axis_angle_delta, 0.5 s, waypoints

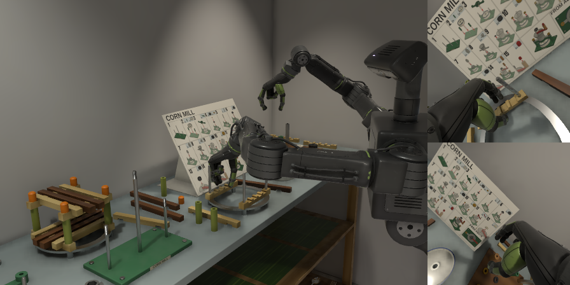R 446 -407 245, -2 0 -100, 98 -18 -2, 49, tips 15 14 125, 24 77 125, 6 79 125, -10 40 67, -21 39 60. L 547 -49 54, 0 2 -100, -92 38 1, 33, tips 15 -23 125, 24 -71 125, 6 -71 125, -10 -40 59, -21 -39 54. Base. Camera 199 1220 545, 28 -92 -26, -96 -28 -2

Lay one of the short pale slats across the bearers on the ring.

right position: 6.5 -12.0 -5.8; rotation: 0.01 -0.08 -1.00 5.6; gripper: 3.8; thumb: 0.0 0.5 0.0; index: 0.0 -0.3 0.0; middle: 0.0 -0.4 0.0; ring: 0.0 0.0 -0.1; little: 0.0 0.0 -0.1
left position: -2.6 5.6 10.8; rotation: -0.07 -0.01 1.00 6.8; gripper: 3.3; thumb: 0.0 0.0 0.0; index: 0.0 0.1 0.0; middle: 0.0 -0.1 0.0; ring: 0.0 0.0 0.4; little: 0.1 0.0 0.3
base: 0.0 0.0 0.0
